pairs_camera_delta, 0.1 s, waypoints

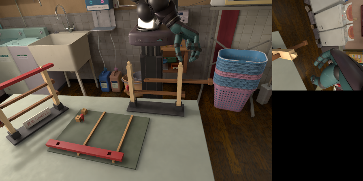R 195 -125 646, 1 100 4, 99 -1 11, 29, tips 15 25 125, 23 69 126, 6 68 125, -10 40 66, -21 39 60. Base. Camera 590, -8 -83 -55

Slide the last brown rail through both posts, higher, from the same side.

position x=-16 y=+1 z=-7 rotation rx=-1.5 ry=+15.7 rz=+7.5 grip=+1 thumb thumb_x=+0 thumb_y=+0 thumb_z=+0 index index_x=-1 index_y=+0 index_z=+0 middle middle_x=+0 middle_y=+0 middle_z=+0 ring ring_x=+0 ring_y=+0 ring_z=+0 little little_x=+0 little_y=+0 little_z=+0 | base forward=+0 left=+0 turn_left=+0.0
